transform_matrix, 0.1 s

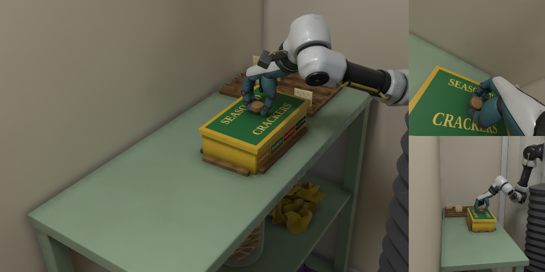R 339 -370 93, 6 -4 -100, 50 -86 6, 18, tips 16 30 123, 24 65 125, 6 62 124, -10 43 56, -22 42 51. Base. Camera 587 570 589, -11 -86 -50, -99 16 -5
matrix: 0.863 0.502 0.060 0.339 0.504 -0.863 -0.039 -0.370 0.032 0.063 -0.997 0.093; gripper: 0.018; thumb: 0.016 0.030 0.123; index: 0.024 0.065 0.125; middle: 0.006 0.062 0.124; ring: -0.010 0.043 0.056; little: -0.022 0.042 0.051
base: 0.000 0.000 0.000

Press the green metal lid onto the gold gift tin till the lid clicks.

matrix: 0.863 0.502 0.057 0.339 0.504 -0.863 -0.032 -0.376 0.034 0.056 -0.998 0.090; gripper: 0.003; thumb: 0.019 0.052 0.115; index: 0.022 0.050 0.121; middle: 0.006 0.054 0.121; ring: -0.010 0.042 0.056; little: -0.021 0.041 0.051
